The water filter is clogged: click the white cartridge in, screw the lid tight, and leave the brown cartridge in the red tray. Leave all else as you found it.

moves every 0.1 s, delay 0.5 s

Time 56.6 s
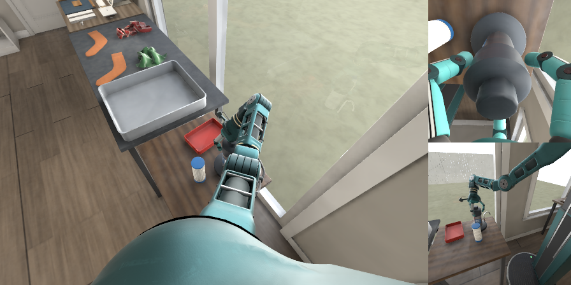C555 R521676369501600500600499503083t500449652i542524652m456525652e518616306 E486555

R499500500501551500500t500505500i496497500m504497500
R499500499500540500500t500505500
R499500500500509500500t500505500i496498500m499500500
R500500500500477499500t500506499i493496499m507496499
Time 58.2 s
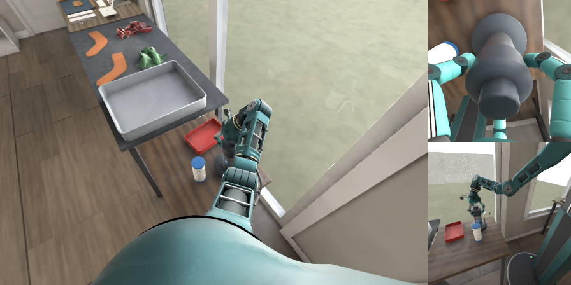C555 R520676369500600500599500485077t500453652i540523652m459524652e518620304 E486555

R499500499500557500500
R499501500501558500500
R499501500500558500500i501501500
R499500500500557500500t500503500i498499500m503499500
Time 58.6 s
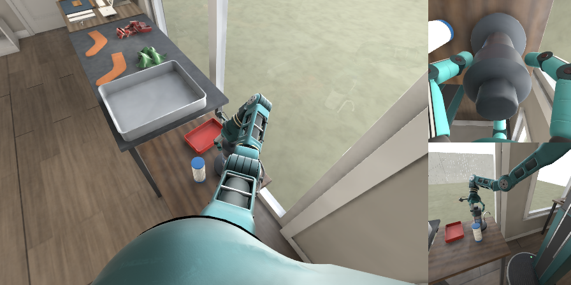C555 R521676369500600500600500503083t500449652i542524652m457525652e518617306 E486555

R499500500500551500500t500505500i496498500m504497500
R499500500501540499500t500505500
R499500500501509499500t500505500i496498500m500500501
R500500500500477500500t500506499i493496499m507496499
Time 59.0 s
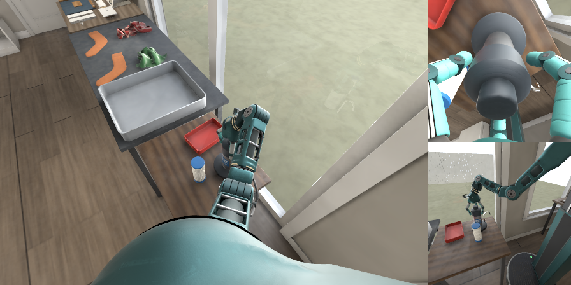C555 R520676369500600500572500431085t500449652i543525652m456526652e514628295 E486555

R500500500499455500500t500518496i477487494m523487494
R500500500500446500500t500530492i464479486m537479486
R501500500500442500500t500532490i461478483m539478484
R501500500500441501500t500523494i471483490m529484491
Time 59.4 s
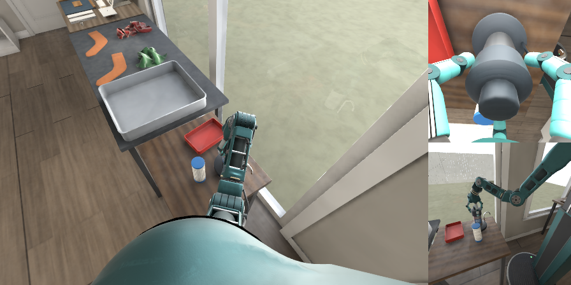C555 R520676369500600500508500400080t500452652i541524652m457525652e508634289 E486555

R501500500500442501500t500508498i490494498m510494498
R501500500500443501500t500499500i501500500m499500500
R502500500499448500500t500499500i501501500m499501500
R501500500499456500500t500499500i502501500m498501500
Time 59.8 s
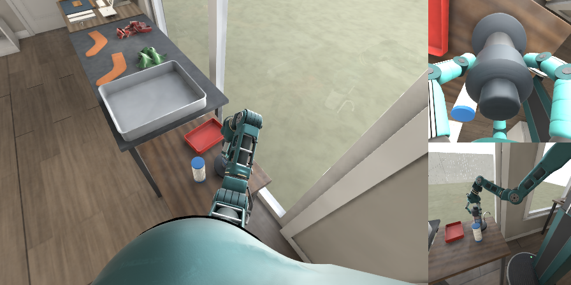C555 R520676369501600500556500417075t500454652i539523652m460523652e512631292 E486555

R500500499499474500500t500499500i502501500m498501500
R500500499499490500500t500498500i503502500m497502500
Rm498501500
hold
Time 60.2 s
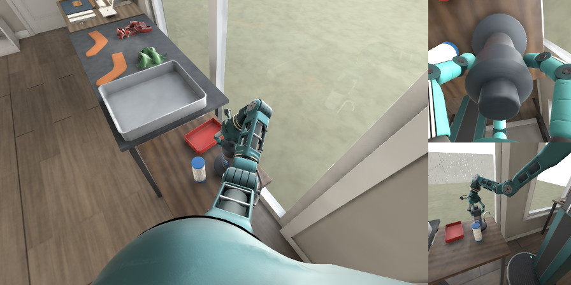C555 R520676369500600501599500485077t500453652i540523652m459524652e518620303 E486555

R499500499500503500500i501501500
R499500500500517500500
R500500500500533500500
R501500500500547500500
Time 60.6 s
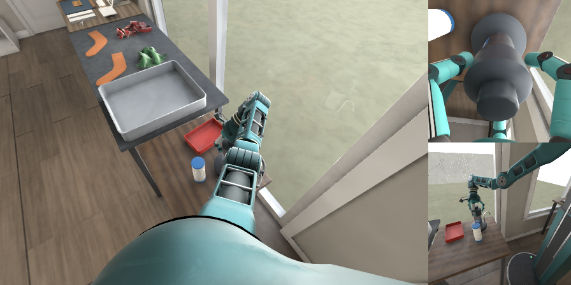C555 R520676369500600500597500526083t500450652i542524652m456525652e519611310 E486555

R500500499500554500500
R500500499500557500500
R499500499500558500500
R499500499500557500500
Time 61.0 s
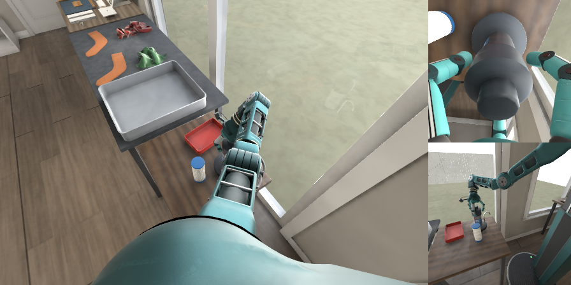C555 R520676369500600500598500517085t500449652i543525652m456526652e518613309 E486555

R499501500500556500500t500503501i498499501m503498501
R499501500501551499500t500505501i496497501m505497501
R499500500501540499500t500505500
R499499500500509500500t500505500i496497500m499500500
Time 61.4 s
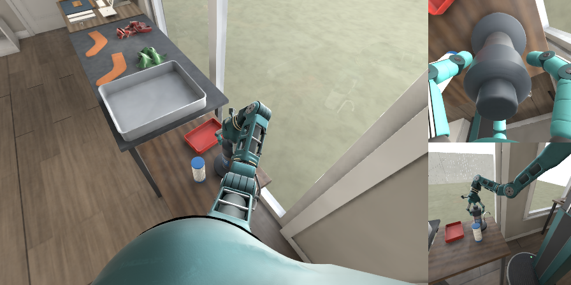C555 R520676369500600499585499447085t500449652i544525652m456526652e515626298 E486555

R500499500500477500500t500512498i486492497m514492497
R501499500500455500500t500524494i470483490m530483490
R500499500500446500500t500533489i461477482m540477483
R501498500500443500500t500529491i465480485m535480486
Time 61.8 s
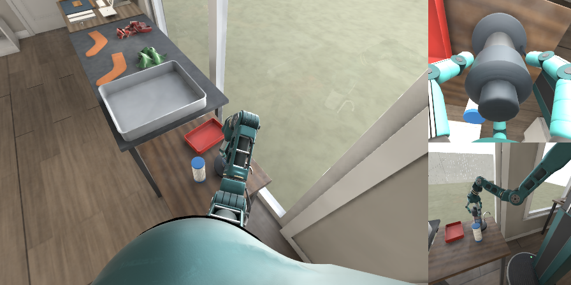C555 R520676369500600500522500402081t500452653i542524653m457525653e509633289 E486555

R501498500500441500500t500526493i468482488m531482489
R501497500500441501500t500523494i472484490m528484491
R502497500500443501500t500521494i474485491m526485492
R502497500500448501500t500520495i475486492m524486493
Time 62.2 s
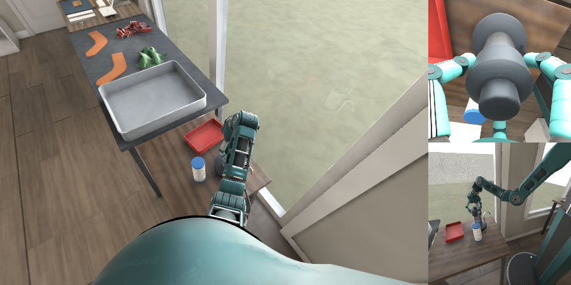C555 R520676369500600500538500408075t500454653i539523653m459523652e511632290 E486555

R502496500500456500500t500519495i476486492m523487493
R501497500499473500500
hold
Rt500520495i475485492m524486493
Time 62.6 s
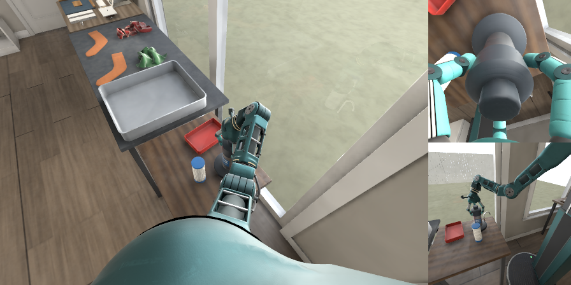C555 R520676369501600500594500465075t500455652i539523652m460523652e517623300 E486555

R500499499500500500500
hold
hold
hold
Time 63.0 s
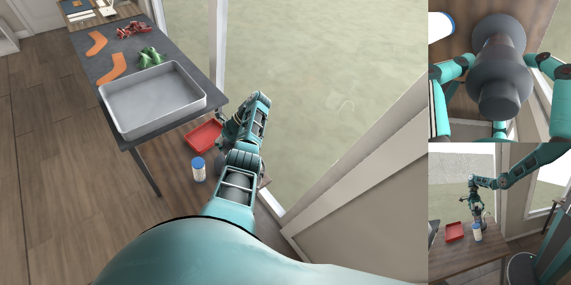C555 R520675369500600500597500525075t500454652i539523652m460523652e519612310 E486555

hold
R500492500500508500500
R500484500500516500500
R500480500500520500500
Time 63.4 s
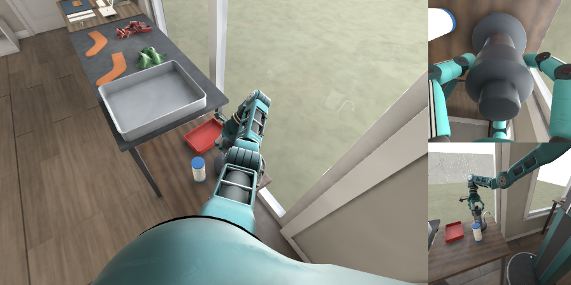C555 R520675369500600500596500526075t500454652i539523652m460523652e519611310 E486555

R499481499500521500500t500524494i471482489m529483490
R496483499500520500500t500528492i467480486m533480487
R490485499500518500500i466479486m534480487
R476488499500514500500i466479486
R460490498500511500500i467480486m533480487
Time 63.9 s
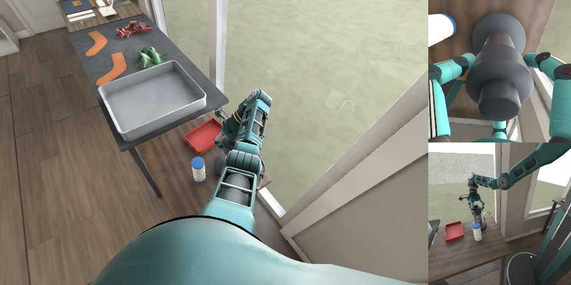C555 R520672369500600500599500515075t500454652i539523652m460523652e518614308 E486555

R448492497500510500500
R444494496500510500500
R442496496500511500500i467480487m533481488
R442500496500511500500
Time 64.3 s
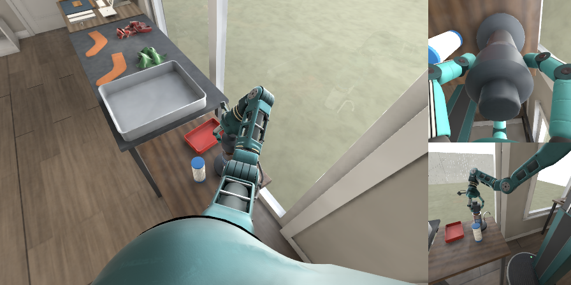C555 R518665369500600500599500487075t500455652i539523652m460523652e517619304 E486555

R444510496500512500500i468480487
R449521496500513500500i468480487
R457533497500513500500t500527493i468480487m532481488
R465544498500512501500i468480487m532481488
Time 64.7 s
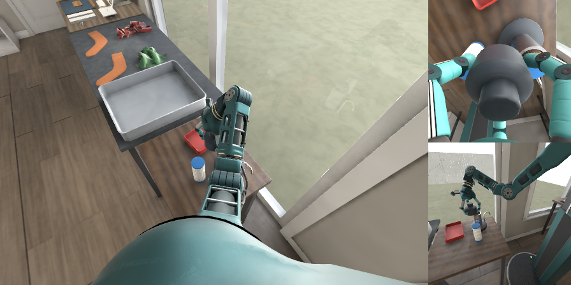C555 R499661368500600500596500472075t500455652i539523652m460523652e507625301 E486555

R474551498500511501500i468480487m532481488
R481554499501511500500i468480487m532481488
R485556499501511500500i468480487m532481488
R488554499501510500500i468480487m532481488
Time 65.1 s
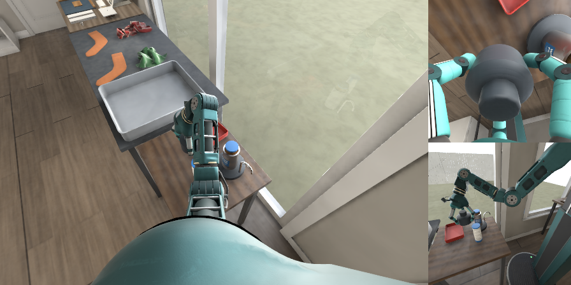C555 R476665366500600500589500455075t500455652i539523652m460523652e495629296 E486555

R492547499501506500500i468480487m532481488
R495539500501503500500i468480487m532481488
R498532501i468480487m532481488
R500526500i468480487m532481488
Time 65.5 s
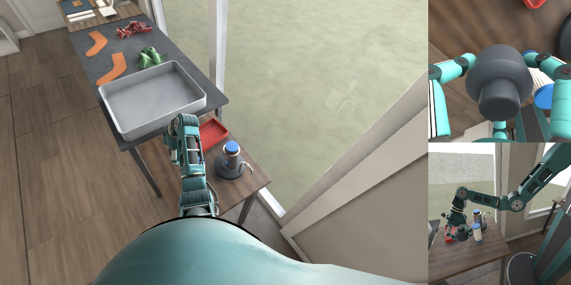C555 R464685366500600499581499441075t500455652i539523652m460523652e490632291 E486555

R501516500i468480487m532481488
Ri468480487m532481488
Ri468480487m532481488
Ri468480487
